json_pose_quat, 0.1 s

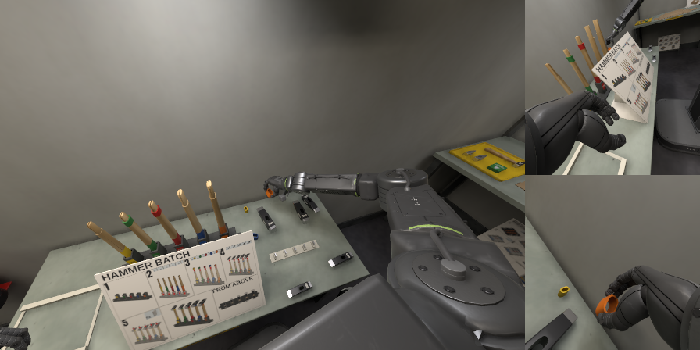R 585 -286 149, 20 18 -96, 94 24 24, 28, tips 13 16 105, 20 55 105, 5 58 106, -8 34 48, -18 34 43. L 341 443 236, -34 -18 -92, -57 82 4, 23, tips 13 -21 105, 20 -58 105, 5 -57 105, -8 -34 55, -18 -33 49. Base. Head -25 44. Camera 127 -35 763, 65 -31 -70, -43 -90 0
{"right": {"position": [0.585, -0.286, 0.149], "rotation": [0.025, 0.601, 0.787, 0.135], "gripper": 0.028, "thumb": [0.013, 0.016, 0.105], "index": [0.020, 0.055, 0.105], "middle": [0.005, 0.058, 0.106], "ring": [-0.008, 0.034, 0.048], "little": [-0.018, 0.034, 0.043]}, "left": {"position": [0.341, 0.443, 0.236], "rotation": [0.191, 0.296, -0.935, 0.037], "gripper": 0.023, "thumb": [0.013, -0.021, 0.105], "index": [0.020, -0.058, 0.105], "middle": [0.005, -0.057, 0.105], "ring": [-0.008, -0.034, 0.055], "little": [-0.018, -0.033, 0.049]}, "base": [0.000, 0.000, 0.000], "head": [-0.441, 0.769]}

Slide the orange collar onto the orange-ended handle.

{"right": {"position": [0.598, -0.262, 0.212], "rotation": [-0.007, 0.577, 0.805, 0.138], "gripper": 0.013, "thumb": [0.013, 0.031, 0.102], "index": [0.019, 0.050, 0.104], "middle": [0.005, 0.048, 0.102]}, "left": {"thumb": [0.013, -0.022, 0.105]}}
